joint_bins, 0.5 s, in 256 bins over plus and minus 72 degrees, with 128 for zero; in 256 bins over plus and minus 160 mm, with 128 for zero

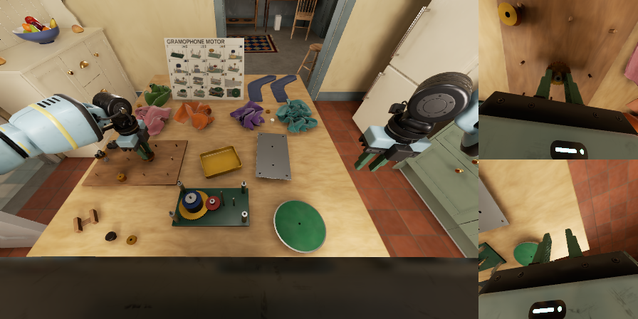R joints 119 69 -94 114 92 -90 54, 442 -359 165, 0 0 -100, -16 -99 0, 28. L joints 103 48 -90 75 -95 80 -62, 581 365 54, 1 0 -100, 100 0 1, 25. Torso joints 429. Base. Head 0 52. Camera 177 0 531, 62 0 -79, 0 -100 0

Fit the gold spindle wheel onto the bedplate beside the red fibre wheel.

128 128 128 128 128 128 128 66 128 128 128 128 128 128 128 20 128 128 128 128 128 128
